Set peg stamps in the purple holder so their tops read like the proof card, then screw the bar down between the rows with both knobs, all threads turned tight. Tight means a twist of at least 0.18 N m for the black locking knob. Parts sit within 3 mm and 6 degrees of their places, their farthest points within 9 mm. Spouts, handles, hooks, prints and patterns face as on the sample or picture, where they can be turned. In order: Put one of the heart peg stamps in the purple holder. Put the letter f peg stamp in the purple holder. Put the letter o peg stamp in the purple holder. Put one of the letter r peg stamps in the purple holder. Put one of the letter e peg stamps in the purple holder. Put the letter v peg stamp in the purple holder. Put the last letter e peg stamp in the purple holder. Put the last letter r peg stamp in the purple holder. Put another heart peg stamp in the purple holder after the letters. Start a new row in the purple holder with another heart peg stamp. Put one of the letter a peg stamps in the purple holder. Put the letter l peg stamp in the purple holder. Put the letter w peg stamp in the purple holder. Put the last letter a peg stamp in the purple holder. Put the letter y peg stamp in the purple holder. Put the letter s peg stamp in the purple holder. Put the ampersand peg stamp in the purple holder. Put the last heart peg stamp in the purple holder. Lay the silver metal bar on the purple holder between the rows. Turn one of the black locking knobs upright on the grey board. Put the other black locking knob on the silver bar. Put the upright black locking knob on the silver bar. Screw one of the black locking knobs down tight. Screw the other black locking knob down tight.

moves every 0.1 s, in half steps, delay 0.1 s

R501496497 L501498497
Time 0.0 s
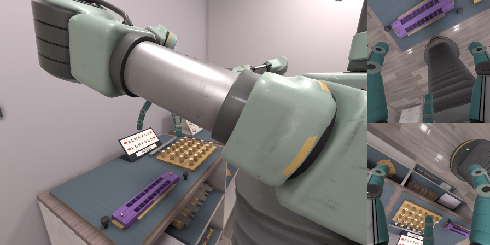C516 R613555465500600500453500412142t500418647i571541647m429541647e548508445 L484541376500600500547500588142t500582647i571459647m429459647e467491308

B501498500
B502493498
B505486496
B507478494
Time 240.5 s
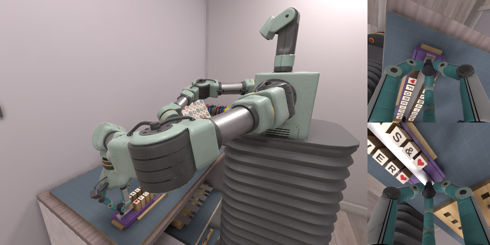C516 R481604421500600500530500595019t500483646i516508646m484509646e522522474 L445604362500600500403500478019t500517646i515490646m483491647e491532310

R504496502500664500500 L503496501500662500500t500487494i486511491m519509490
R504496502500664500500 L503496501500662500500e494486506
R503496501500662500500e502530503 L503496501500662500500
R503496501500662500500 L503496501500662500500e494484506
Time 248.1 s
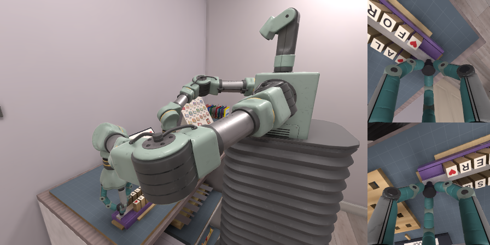C516 R481604421500600500401500486020t500483646i516509646m484509646e522517472 L445604362500600500562500421019t500517646i516491646m484491647e492537310

R504496502500530500500i487493494m512493494 L503496501500530500500
R505496501500562500500i487494494 L503496501500562500500
R504496502500600500500 L503496501500600500500
R503498501500630500500e500520504 L503496501500628500500
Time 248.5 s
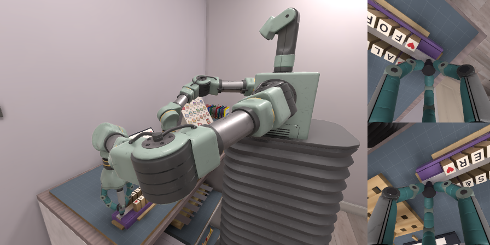C516 R481604421500600500400500502020t500483646i516509646m485509646e522517472 L445604362500600500548500412019t500518646i515491646m484492647e492536310

R503498501500648500500 L503496501498648501500
R503498501500656500500 L502496499501656502500t500490495m515506493
R503498501501660502500 L502496499501660502500i487509493
R503496501501662502500 L502496499500660500500t500489495m516507492
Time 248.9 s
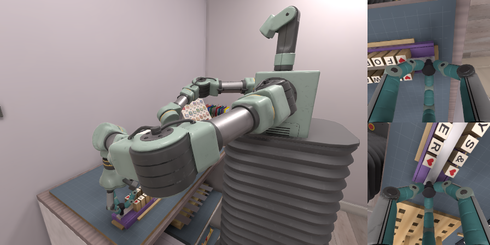C516 R481604421500600500428500569020t500482646i516509646m485509646e522519473 L445604362500600500477500403019t500517646i515491646m484491647e492534310

R503496501500662500500 L503496501500660500500i486509492
R504496502498662501500 L503496501498660501500
R504498502498662501500 L503496501500662500500t500489495m517508492
R504498502500662500500 L503496501500662500500i485510491m517508491
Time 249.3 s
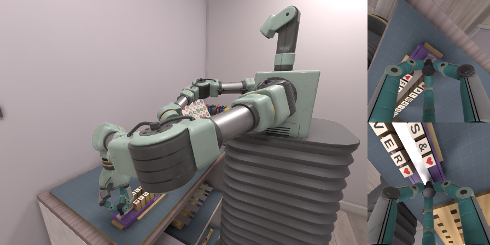C516 R481604421500600500502500600020t500482646i516509646m485509646e522521473 L445604362500600500413500451019t500517646i515491646m484491647e491532310

R504496502500662500500 L503496501500662500500m518508491
R504496502500662500500 L503496501500660500500t500488494
R502496503500660500500t500510496i486495494m513493494 L503496501501660502500i484510491m518508490
R504498502500660500500t500511495i484494492m515492492 L503496501501660502500m519508490
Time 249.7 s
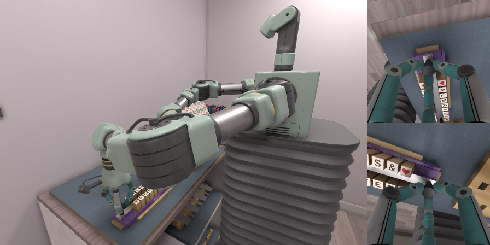C516 R481604421500600500575500566020t500482646i516508646m485508646e522523474 L445604362500600500405500531019t500517646i515491646m484491647e491531310

R504498502500662500500t500513494i483493491m516491491 L503496501501662502500t500487493i483511490
R504498502500662500500i483492491m517491490 L503496501498662501500t500487494
R504496502500662500500t500513494m518491490 L503496501498662501500
R504496502500662500500 L501496502498660501500
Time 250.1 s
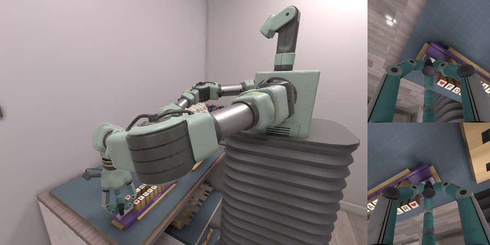C516 R481604421500600500599500489019t500482646i515509646m484508646e523526475 L445604362500600500459500591019t500517646i515491646m484491647e491529310

R504496502500662500500 L503496501500660500500
R504496502500662500500 L503496501500660500500
R504498502500662500500 L503496501500662500500
R504498502500662500500 L503496501500662500500e492484507
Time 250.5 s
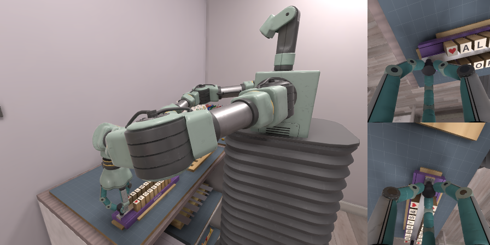C516 R481604421500600500559500419019t500483646i515509646m484509646e523529476 L445604362500600500539500592019t500518646i515492646m484491646e490528311

R504496502500662500500 L503496501500662500500
R505496501500658500500 L503496501500658500500
R505496501500644500500 L503496501500644500500
R505496501500624500500 L503496501500624500500
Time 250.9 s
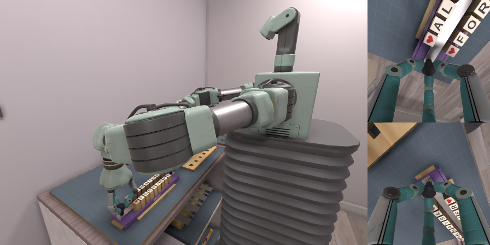C516 R481604421500600500481500402019t500483646i516509646m485509646e523533477 L445604362500600500594500534019t500518646i515492646m484491646e490525311

R503496501498586501500 L504496500500586500500
R503496501t500510495i484493492m515490491
R503496501500522500500t500512494i482492491m517489490
Rt500508496i487495494m512492493
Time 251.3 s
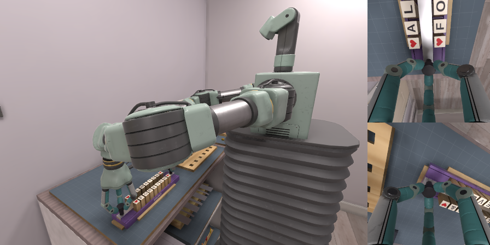C516 R481604421500600500440500420019t500483646i516509646m485509646e524537477 L445604362500600500599500489019t500517646i515492646m485491646e490524311

Lt500491496i488507494m513505494
L503496501
Rt500506497i490496496m509495495 Lt500493497i491505496m510504496
Rt500502499i497499499m503498499 Lt500498499i496502499m504502499
Rt500499500i501500500m499500500 Lt500501500i501500500m499500500
Rt500498500i502501500m498501500 Lt500502500i501499500m498499500
Rt500497500i503502500m497502500 Lt500503499i502499499m497498499
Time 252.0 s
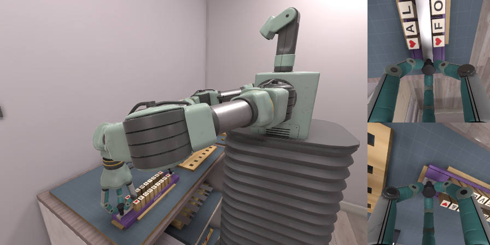C516 R481604421500600500438500421022t500481646i517510647m483510647e524536477 L445604362500600500599500488022t500519647i517491647m483490647e490524311

Rt500496500i503502500m497502500 Lt500504499i503498499m497498499
Rt500497500 Lt500504500i504497500m496498500
Rt500498500i502501500m498501500 Li503498500
R504498500498496501500t500498501 L503496501500496500500
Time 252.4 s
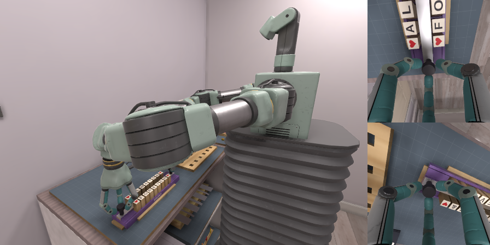C516 R481604421500600500438500421030t500477646i520512647m480511647e524536477 L445604362500600500599500488030t500523646i520489646m480488646e490524311

R504498500498470501500m499501500 L503496501501472502500
R504498502500438500500 L503496501501440502500
R504498502501400502500 L503496501500402500500
R504498502501372502500 L503496501500372500500t500501500
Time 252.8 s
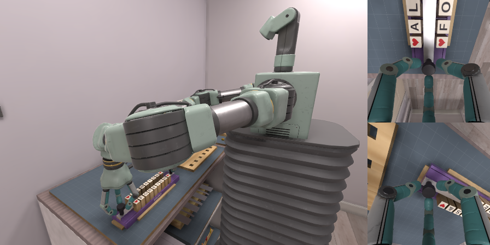C516 R481604421500600500452500412032t500476647i521512647m479512647e524536477 L445604362500600500600500504032t500524646i521488646m479488647e490525311

R503496501501354502500 L503498501500354500500
R503496501500346500500e495478491 L503498501500346500500
R503496501500342500500 L503498501500344500500e498510504
R503496501500342500500 L503496501500342500500
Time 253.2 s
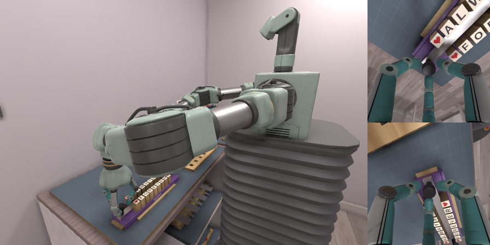C516 R481604421500600500523500403032t500476647i521512647m479512647e523532477 L445604362500600500572500569033t500525646i521488646m479488647e490526311

R503496501500340500500 L502494499500342500500
R503496501501342502500 L502496499500340500500
R503498501501340502500 L502498499500340500500
R503498501501340502500 L502498499500340500500
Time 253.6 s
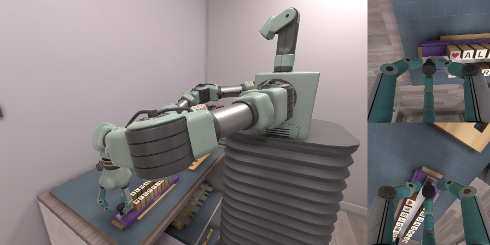C516 R481604421500600500587500450032t500476647i521512647m479512647e523528476 L445604362500600500499500600033t500525646i521488646m479488647e490528310

R503498501500340500500 L503496501500342500500
R503498501500340500500 L503496501500342500500
R503496501500342500500 L503496501498342501500
R504496500500342500500 L504496500498342501500
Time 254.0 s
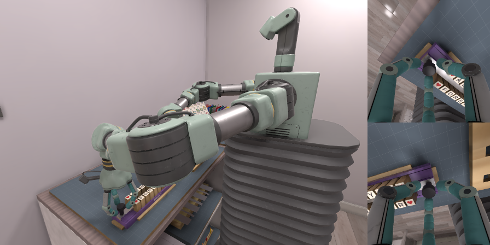C516 R481604421500600500596500530032t500476647i521512647m479512647e522524475 L445604362500600500426500568033t500525646i521488646m479488647e491530310

R504496500501340502500 L504496500500340500500e498508504
R504496500501340502500 L504496500500340500500
R504498500500340500500 L504496500500340500500
R503498501500340500500 L504496500500342500500
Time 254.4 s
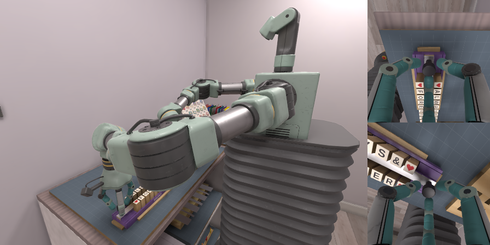C516 R481604421500600500544500590032t500476647i521512647m479512647e522521474 L445604362500600500400500492033t500525646i521488646m479488647e491531310

R504498502500340500500 L504496502500342500500
R504498502500340500500 L504498502500342500500
R504496502500340500500 L504498502500342500500
R504498502500342500500 L504498502500340500500
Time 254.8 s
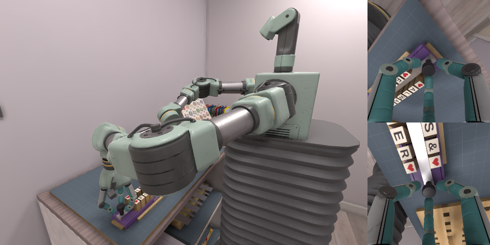C516 R481604421500600500464500593032t500476647i521512647m479512647e522519473 L445604362500600500437500422033t500525646i521488646m479488647e492533310

R503496501500342500500 L504496502500340500500
R503496501501344502500 L504496502500344500500
R503496501500356500500 L503496501500358500500
R504498502500376500500 L503496501500378500500e499506503
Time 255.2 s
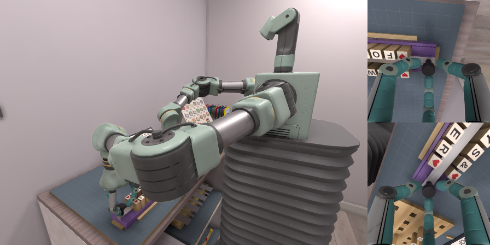C516 R481604421500600500407500538032t500476647i521512647m479512647e522518472 L445604362500600500513500401033t500525646i521488646m479488647e492535310

R504498502500414500500 L503496501500416500500
L503496501500450500500
hold
hold
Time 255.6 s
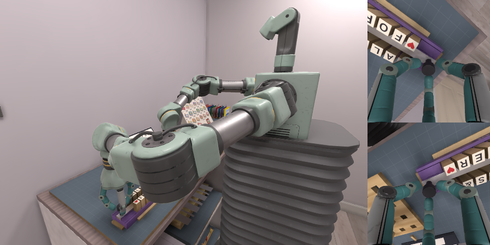C516 R481604421500600500400500493032t500476647i521512647m479512647e522517472 L445604362500600500555500417033t500525646i521488646m479488647e492536310

hold
hold
Rt500505500i496498500m504497500 Lt500497500i497502500m504502500
Rt500506500i495497500m505497500 Lt500496500i496502500m505502500
Rt500506500 Lm505503500
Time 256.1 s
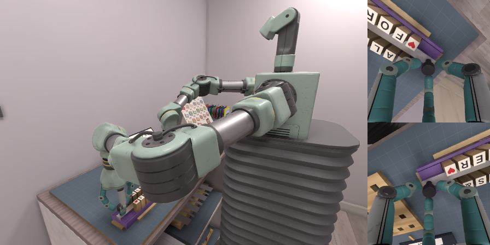C516 R481604421500600500400500492031t500476647i521512647m480512647e522517472 L445604362500600500557500418032t500524646i521488646m479488647e492536310

Rt500506500i495497500m505497500 Lt500496500i496502500m505503500
Rt500501500i499499500m505497500 Lt500496500i496502500m505503499
Rt500502499i497498499m502499499 Lt500496500i499500500m500500499
Rt500507496i490494495m508495495 Lt500496500i500500499m500500499
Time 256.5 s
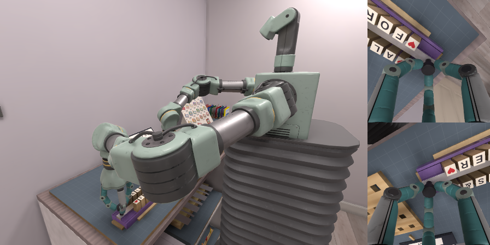C516 R481604421500600500400500492022t500482648i517510648m484509648e522517472 L445604362500600500557500418023t500519646i517490647m483490647e492536310

R504498500t500513494i484491491m514492492 Lt500498499i495503498m507504497
Rt500512495i485492492m513493493 Lt500493496i488507494m514508494
Rt500511495 Lt500492495i485508493m516509492
R503496501500504500500 L503498501500506500500i486507493m514508493
R503496501500530500500 L504498500500530500500
R503496501500562500500e500512500 L504496500500562500500i487506494
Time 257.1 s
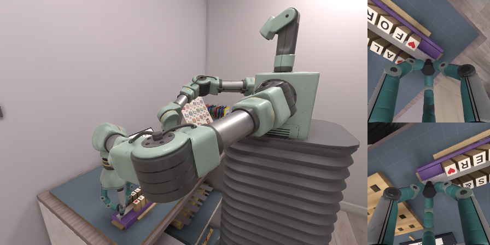C516 R481604421500600500400500492019t500483647i516510647m485509647e522517472 L445604362500600500556500417019t500517646i516491646m484491647e492536310

R503496501500600500500 L504496500498598501500
R503496501498628501500 L503496501498628501500
R503496501500646500500 L503498501500646500500i488508494m516506493
R503496501500654500500 L502496499500654500500
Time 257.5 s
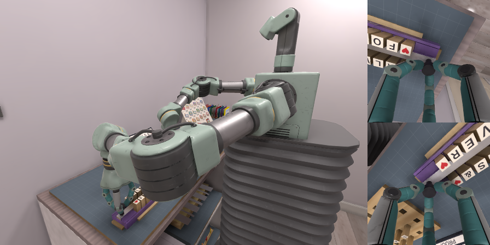C516 R481604421500600500405500531019t500483647i516510647m485509647e522518472 L445604362500600500520500402019t500517645i515490646m484492647e492535310

R503496501500658500500 L502498499500658500500t500491496i488509493m517506492
R503496501500658500500 L502496499500658500500t500490496i487508493
R503496501500660500500 L502496499500658500500i487509493
R503498501500660500500e500524504 L502498499500658500500t500489495i485509492m518507491
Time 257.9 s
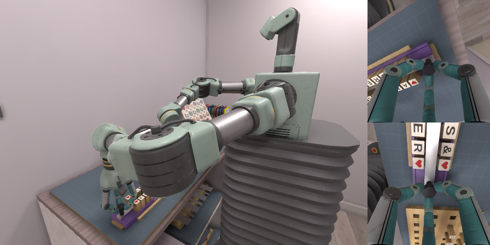C516 R481604421500600500456500590019t500483647i516509647m485509647e522519473 L445604362500600500444500417019t500517645i515491646m484492647e492533310

R501498502500660500500 L503498501500660500500i484510491m519508490
R502496503500660500500 L503498501499660503500t500488494i483511490m521508489
R502496503500660500500 L503498501501660502500
R502496503500660500500t500512495i485491492m514492492 L503496501500660500500
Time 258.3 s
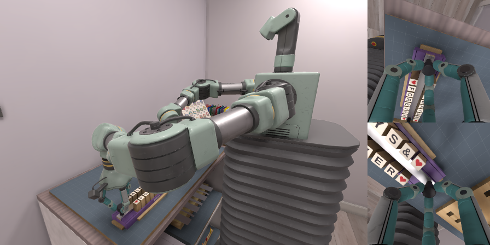C516 R481604420500600499536500593019t500483647i516509647m485509646e522522474 L445604362500600500401500484019t500517646i515491646m484492647e491532310

R504496502500660500500t500513494i483490491m516491491 L502496499500658500500e492482507
R504496502500660500500t500515493i481489489m517490490 L501498502498658501500
R504496502500660500500 L501496502499658503500
R504498502500660500500 L501496502499660503500
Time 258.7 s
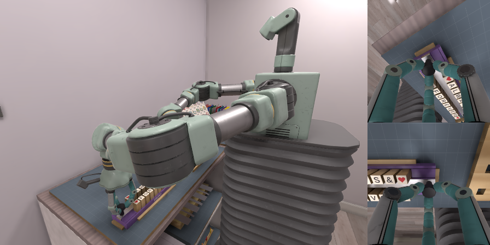C516 R481604420500600499593500538019t500483647i516509647m485508646e522524475 L445604362500600500421500561019t500517646i515491646m484492647e491530310

R504496502500660500500i482489490m518491490 L501496502500660500500
R504496502500660500500 L503498501500660500500
R505496504500660500500 L503496501500660500500
R504496502499660498500 L503498501500660500500
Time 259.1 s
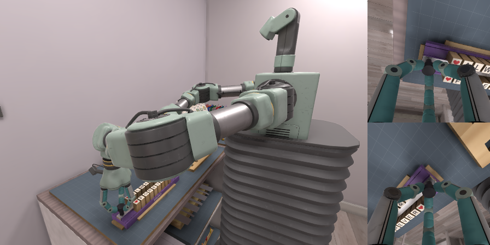C516 R481604421499600500591500458019t500483647i516509647m485508646e523527476 L445604362500600500491500600019t500517646i515491646m484492647e490528311

R505496501499660498500 L503496501501660502500
R505496501499660498500 L503498501501658502500
R505496501500660500500t500512494i484490491m515491491e504538500 L503496501501658502500
R505496501500656500500t500510495i486491492m513492492 L503496501500656500500
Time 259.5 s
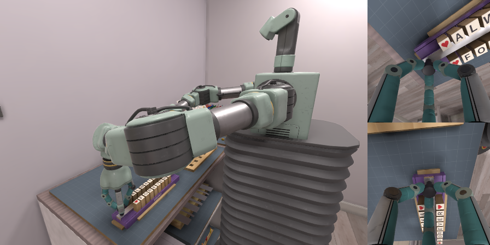C516 R481605421500600499531500405019t500483647i516509647m485509646e523531476 L445604362500600500567500575019t500517646i516492646m484492647e490527311

R505496501500644500500 L503496501498644501500
R504496502500624500500m513492493 L503498501498624501500
R503496501500586500500 L503498501500586500500
R503496501t500511495i484491491m514491492
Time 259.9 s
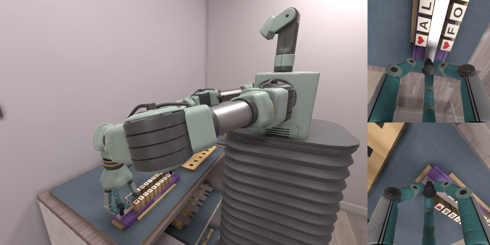C516 R481605421500600500456500410019t500483646i516509647m485509646e524536477 L445604362500600500600500509019t500517646i516492646m485492647e490525311

Lt500489495i486508492m518505491
Lt500492496i488506494m515504493
hold
Lt500490496i486507493m517506492
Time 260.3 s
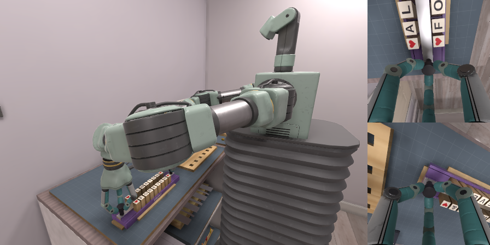C516 R481605421500600500439500421019t500483646i516509647m485509646e524537477 L445604362500600500599500487019t500517646i516492646m485491647e490525311

Rt500509496i488493493m511494494 Lt500492497i488506495m513505494
Rt500503499i496498498m504498498 Lt500497499i496502498m505502498
Rt500499500i501500500m499500500 Lt500501500i501500500m499500500
Rt500498500i502501500m498501500 Lt500502500i502499500m498499500
Rt500497500i502501500m497501500 Lt500503500i503498500m497498500
Rt500496500i503502500m496502500 Lt500504500i503498500m497498500
Rt500495500i503502500m496502500 L503496501
Rm497502500 Lm497498500
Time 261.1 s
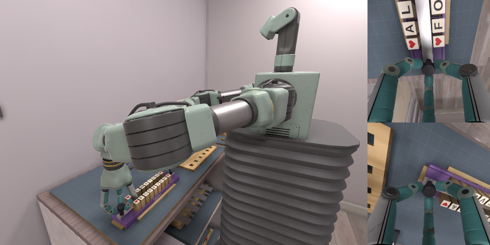C516 R481604421500600500438500421026t500479647i519511647m482510646e524537477 L445605362500600500599500487026t500521646i519490646m482490647e490525311

Lt500501500i501499500
Lt500501500i501499500
R504498502500496500500 L503496501500496500500
R503498501500470500500 L503496501500470500500
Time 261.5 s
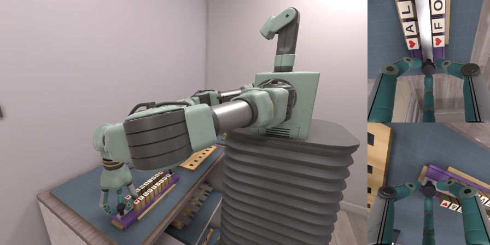C516 R481604421500600500438500421033t500475647i522512647m479512647e524537477 L445604362500600500599500487032t500523646i521488647m479488647e490525311

R503498501500436500500 L503496501500436500500t500501501
R503498501500396500500 L503496501498396501500
R503498501500368500500 L503498501500368500500t500501500
R503496501500350500500 L503498501500350500500
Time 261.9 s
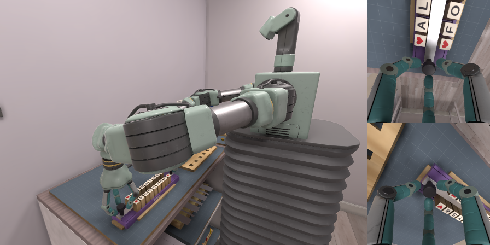C516 R481605421500600500467500406033t500475647i522512647m479512647e524536477 L445604362500600500598500520033t500525647i521488647m479488647e490525311

R503496501500340500500 L501496502501340502500e496506505
R503496501500336500500 L502496499500336500500
R503498501500334500500 L503496501500334500500
R503498501500334500500 L503496501500334500500
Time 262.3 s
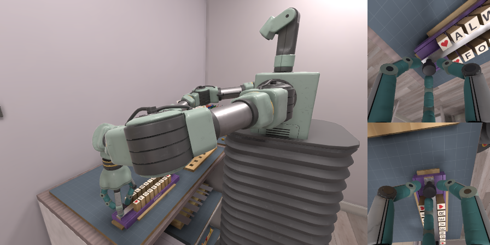C516 R481605421500600500546500411033t500475647i522512647m479512647e523531476 L445605362500600500553500585033t500525646i521488647m479488647e490526311

R503496501500334500500 L503496501500334500500
R504496500500336500500 L502496499500336500500
R503496501499336503500 L502496499500336500500
R504498500498336501500 L503498498500336500500
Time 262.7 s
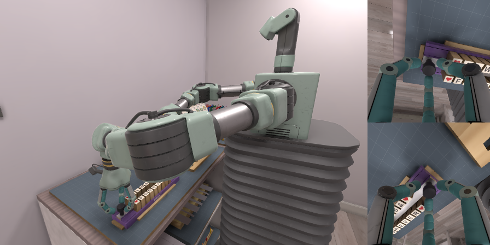C516 R481604421500600500597500476033t500475647i522512647m479512647e523527475 L445604362500600500472500596033t500525646i521488647m479488647e490528310

R504498502500334500500 L504498500500334500500
R503498501500334500500 L504498500500334500500
R503498501501334502500 L504496500500334500500
R504496500500334500500 L504496500500334500500
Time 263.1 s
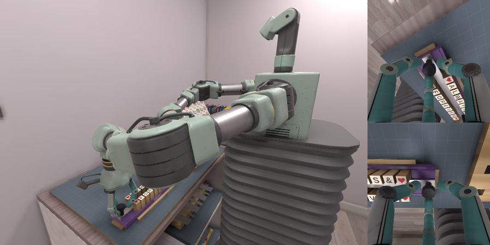C516 R481605421500600500582500557033t500475647i522512647m479512647e522523474 L445605362500600501409500542033t500525646i521488647m479488647e491530310

R505496501500334500500 L503496501500334500500
R505496501500334500500 L503496501500334500500e499510503
R504496502500336500500 L504496502500336500500
R503498501500336500500 L504496502500336500500
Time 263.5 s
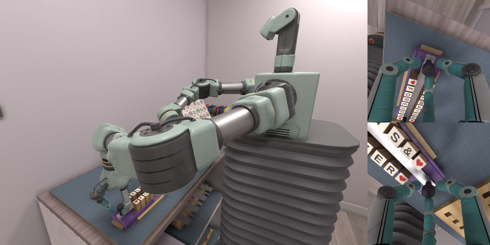C516 R481604421500600500511500599033t500475647i522512647m479512647e522521473 L445604361500600500409500459033t500525646i521488647m479488647e492532310

R503498501500336500500 L504496502500336500500
R503498501500334500500 L505498501500334500500
R504496502500334500500 L505498501500334500500
R504496502500334500500 L504498502500334500500
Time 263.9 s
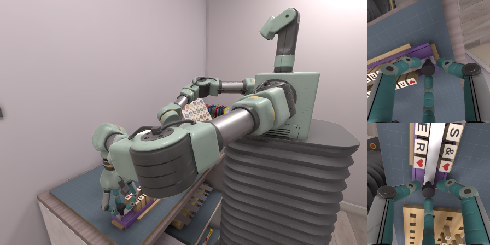C516 R481605421500600500433500574033t500475647i522512647m479512647e522519472 L445604362500600500470500405033t500525646i521488647m479488647e492534309

R504496502500336500500 L503496501500338500500
R503498501500350500500 L501496502500352500500
R503498501500372500500 L503496501500372500500e497510506
R504498500498412501500 L503498501500412500500
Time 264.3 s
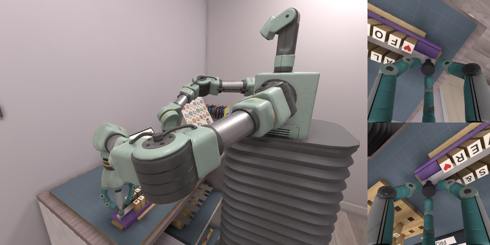C516 R481604421500600500400500501033t500475647i522512647m479512647e522517472 L445604362500600500549500413033t500525646i521488647m479488647e492536310

L503496501
L503496501500478500500
hold
hold
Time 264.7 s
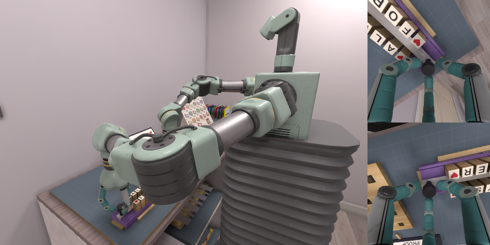C516 R481605421500600499404500472033t500475647i522512647m479512647e522517472 L445604362500600500572500431033t500525646i521488647m479488647e492537310

hold
Rt500505500i495497500m503498500 Lt500496500i496502500m504502500
Rt500506500m504497500 Lm505503500
Ri494497499 Lt500496500i496502500
Rt500506500i494497499m504498500 Lt500496500i495502500m505503499
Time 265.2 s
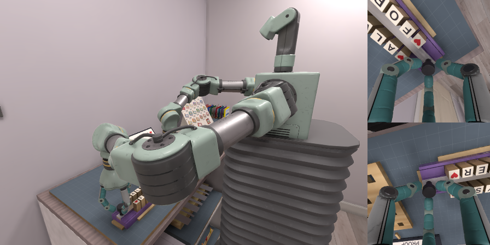C516 R481605421500600499404500472027t500479647i519511647m481511647e522517472 L445604362500600500573500432028t500522646i519489647m481489647e492537310

Rt500504500i498499499m504498500 Lt500496500i495502500m505503499
Rt500501499m504498500 Lt500496501i499500500m501501500
Rt500505498i494496498m504498498 Lt500500501i498501499m501501499
Rt500510495i487492494m510494494 Lt500495498i491505496m508505496
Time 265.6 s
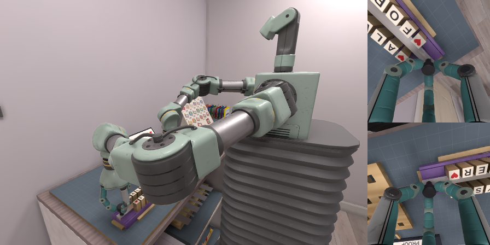C516 R482604421500600499404500472022t500481647i518510647m484509647e522517472 L445604362500600500573500431022t500518647i517490647m483491647e492537310

Rt500512495i485491492m512493493 Lt500490495i485509492m515508492
Lt500486493i480511489m520511489
R503496501500504500500 L503498501500504500500t500487493m519510489
R503496501500528500500i486492493 L503496501500528500500
R503496501500558500500 L504496500500558500500
R503496501500596500500 L504496500500596500500
